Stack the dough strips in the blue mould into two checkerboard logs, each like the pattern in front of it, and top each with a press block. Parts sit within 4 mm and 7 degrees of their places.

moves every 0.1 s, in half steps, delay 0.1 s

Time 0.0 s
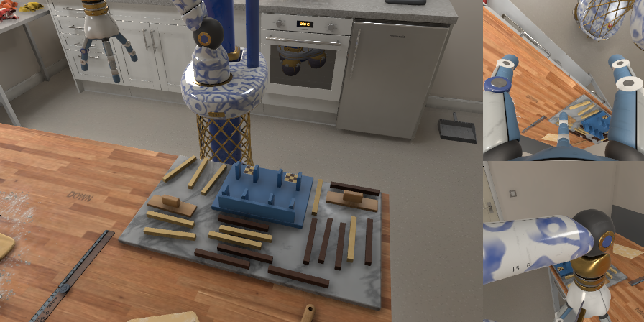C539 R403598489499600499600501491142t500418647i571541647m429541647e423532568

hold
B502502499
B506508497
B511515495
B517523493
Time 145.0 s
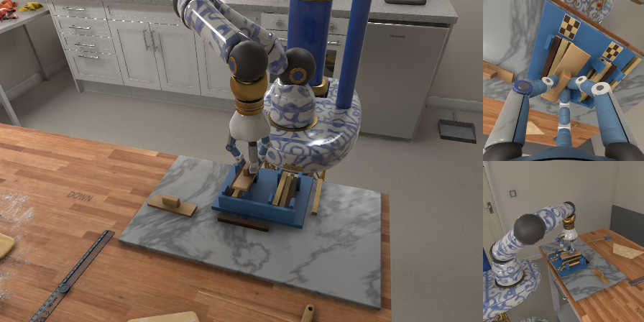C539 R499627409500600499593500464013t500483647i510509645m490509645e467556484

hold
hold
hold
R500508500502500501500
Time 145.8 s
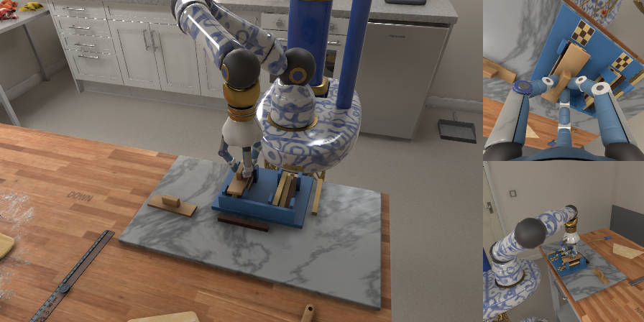C539 R496630410498600500596501470013t500483647i510509645m490509645e465559484

R500510500
Rt500504498i501498499m499498499
R500500500t500498499i506501501m494501501
Rt500495500i510503502m490503502
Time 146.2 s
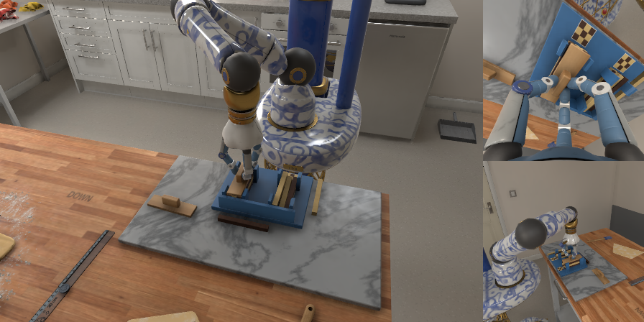C539 R496632410498600500596502470014t500482647i511509645m489509645e465559484

R500496500t500495500i510503502m490503502
Rt500496500
Rt500498500i502501500m498501500
hold
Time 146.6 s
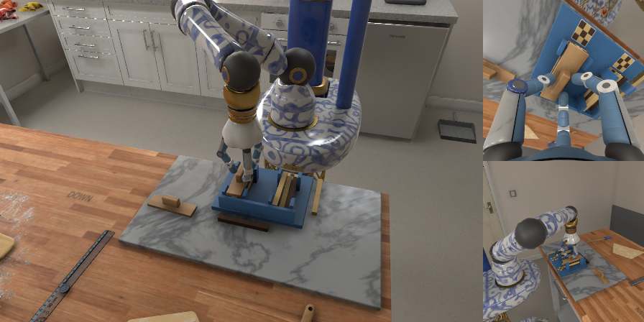C539 R496631410498600500595502470031t500476647i520512647m480512646e465559484

hold
R500478500
R504454499t500503500i498499500m502499500e507488504
R518442498500500502500t500502499i497498499m502499499e514480497
R538442495t500506498i493496497m507496497
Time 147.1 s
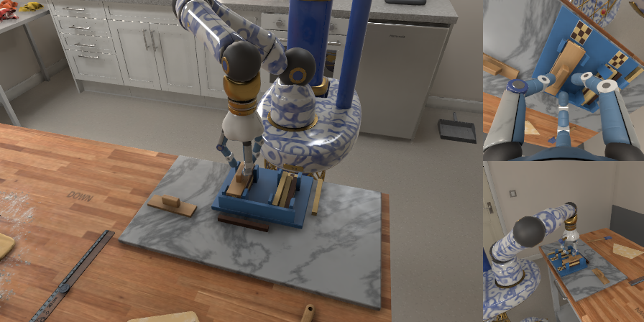C539 R497625410498600500595501470028t500478647i519511646m481511646e466558485

R564452490501500506500t500501500i499500500m500500501
R586468491502500508500t500502499i497498499m502499499
R598488490504500507500t500499501i502501502m498501502e543464442
R602502489504500507500t500501500i499499500m502499500e545472433
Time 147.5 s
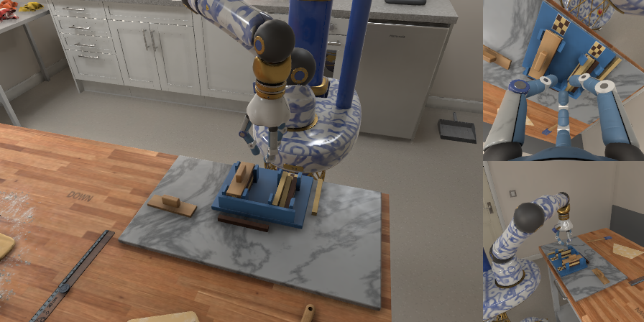C539 R511616408494600501595506470021t500481645i516509645m483510645e473550479

R600516489501500506500t500504499i495497498m506497498e551474432
R597526490501498506500t500499501i501501501m499500501e553478431
R584538491501498506500e551488432
R570552491501500506500e545498435
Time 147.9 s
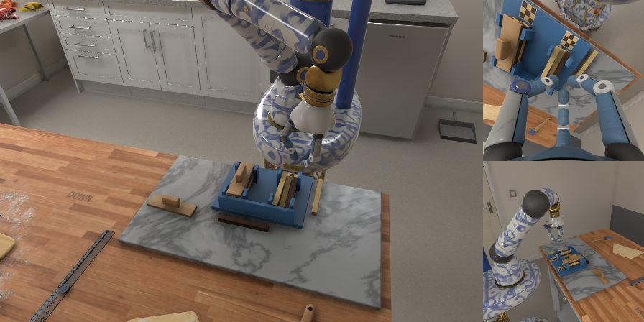C539 R533620405488599503595512471019t500482646i515509646m485509646e484544464

R552564493501500504500e536508439
R536572497501500504500i501500500e527514444
R520568499501500504500e517518454
R510554499
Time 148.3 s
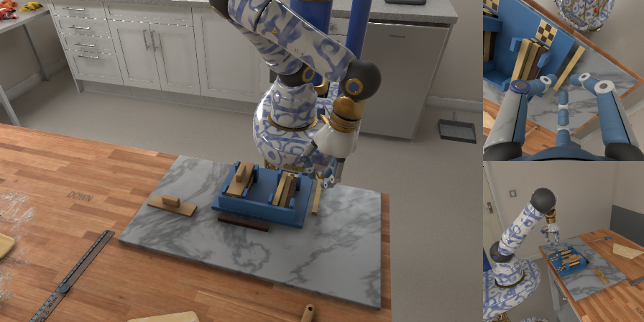C539 R543635404484599504594517471024t500480647i517510647m482510647e492545450

R504530499
R500510500
hold
hold
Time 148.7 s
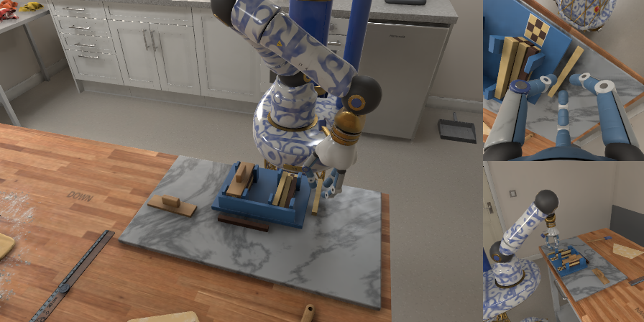C539 R544641404483599504594517471024t500480647i517510647m482510647e494547446

R502514500
R502528500
R502528500500500502500
R500520502
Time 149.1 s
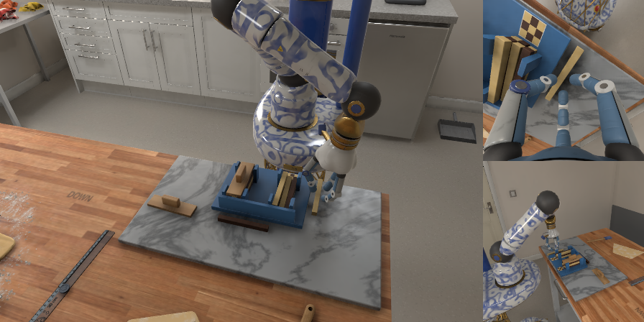C539 R544644404483598504594517471024t500480647i517510647m482510647e494548444

R502512501
R500506500
R502502500
R506502499
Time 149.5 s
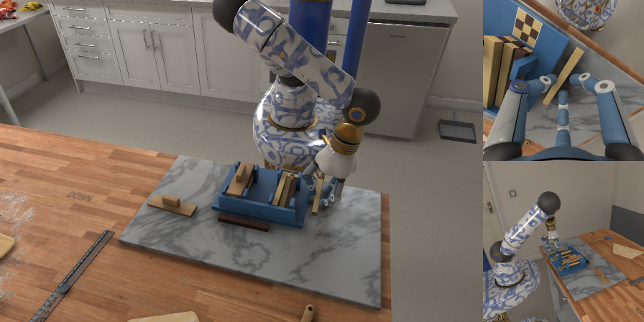C539 R544647404483598504594518471024t500480647i517510647m482510647e494549442

R508500498
R508498498500504500500
R504488499496516499500
R501480498494534500500t500499500i502501500m498502500
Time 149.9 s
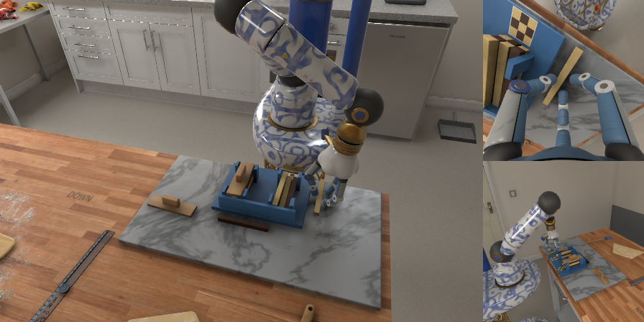C539 R546647404483598504593518469025t500479647i517510647m482510647e495549441

R500482500489556499500t500498500
R500488500487572499500i502501500
R498492500487576499500
R498494500489574499500
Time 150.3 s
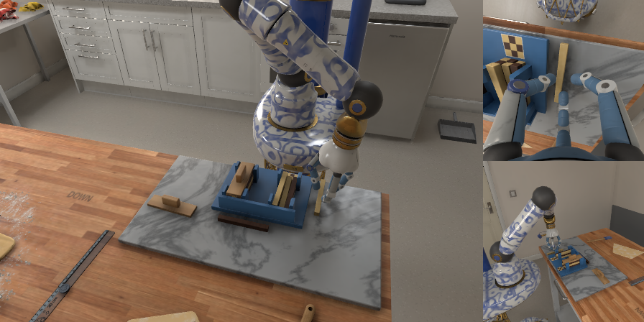C539 R546643403485599503571513431029t500477647i519511647m480511647e498544446

R498494500489570499500
R500494500489570499500
R498494500491572498500
R498494500491570498500
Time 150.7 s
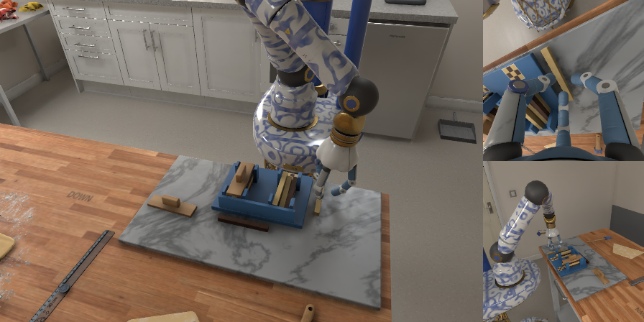C539 R546642403488599502527505404029t500477647i520511647m480512647e502538450

R498494499491570498500
R500492500493572498500
R498494500493572498500
R498494500493570498500
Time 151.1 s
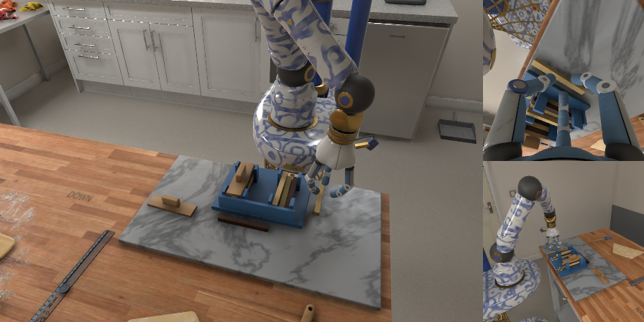C539 R546641403491600502474500403029t500477647i520511647m480512647e507534454

R498494500494570500500
R496494501494572500500
R496494501493572498500
R496494501495570497500e503492514
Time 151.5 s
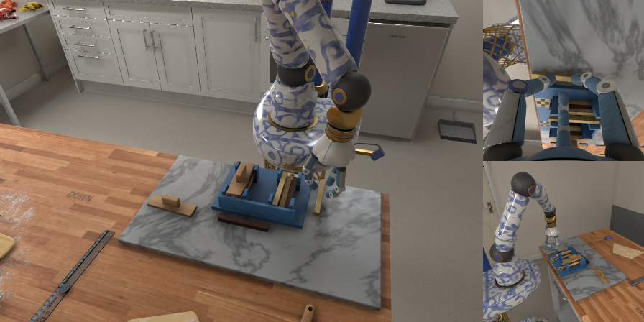C539 R545640403493600501429496430029t500477647i520511647m480512647e512530458

R496496501495570497500
R494498501497572497500
R494498501497574497500e501496512
R494498501497576497500
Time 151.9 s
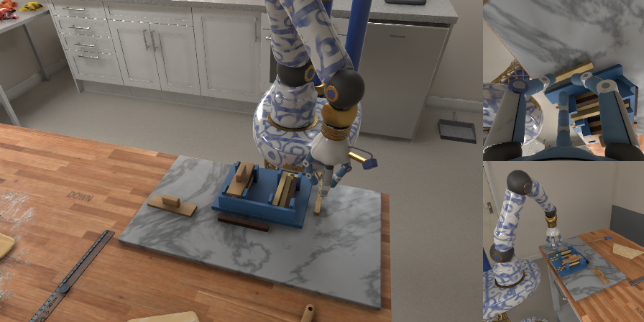C539 R544639404497600501403497476029t500477647i520511647m480512647e515528461

R492500502497574497500e503494512
R492498502497568497500e499494511
R492500502498542499500e498496507
R496500501500516500500
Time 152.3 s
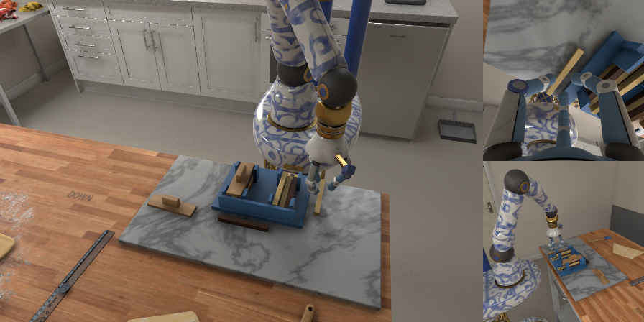C539 R543639404500600499404500527029t500477647i520511647m480512647e514527463

hold
hold
R501514504
R501528506500498500500
